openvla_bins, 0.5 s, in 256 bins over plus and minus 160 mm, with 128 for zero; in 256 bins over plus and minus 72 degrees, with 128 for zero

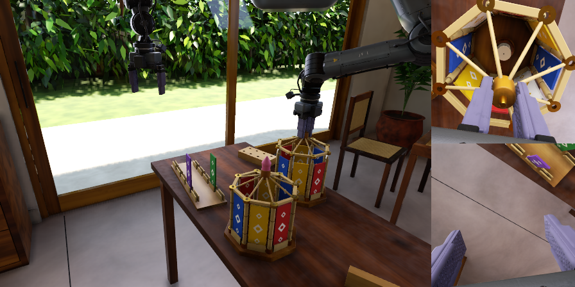R -232 -185 934, -1 93 38, 95 12 -29, 94. L 335 -37 1021, -1 93 38, 89 -16 42, 26. Base. Camera 600, 1 -93 -38

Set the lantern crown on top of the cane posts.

128 128 128 128 128 128 255 128 144 135 128 128 128 113 128 128 128
